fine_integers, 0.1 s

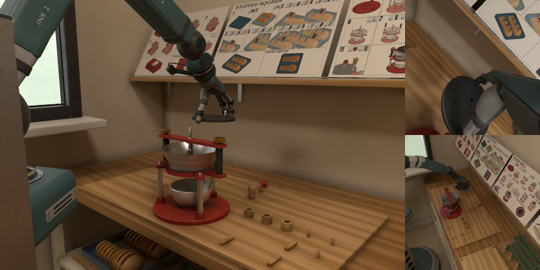R 541 -354 244, 0 0 -100, 79 -61 0, 96, tips 15 -22 117, 22 115 119, 4 115 120. Base. Camera -472 -366 382, 98 4 -18, 4 -100 0
54148,-35394,24372,28187,13793,44,9600,1531,-2227,11729,2166,11506,11948,391,11537,12010,0,0,0

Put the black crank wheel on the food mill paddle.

48728,-32856,25965,28445,13460,-92,9600,1462,-1375,12030,2023,10317,12354,405,11067,12098,3,0,2
